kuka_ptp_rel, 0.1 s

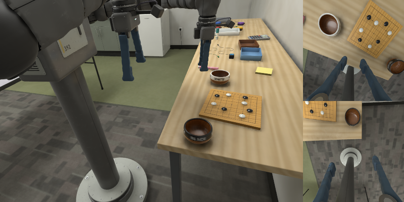R joints 97 40 -78 124 -121 126 -139, 394 -133 259, 0 0 -100, 0 -100 0, 124. L joints 92 23 -91 75 -123 111 -157, 614 110 161, -2 0 -100, 12 -99 0, 44. Camera 579 -623 471, -24 80 -55, 97 22 -10

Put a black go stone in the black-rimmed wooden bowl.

L: PTP_REL {A1 -1.43, A2 -2.68, A3 -0.31, A4 -5.78, A5 0.22, A6 -1.76, A7 -1.59}
L: GRIP(34.4)
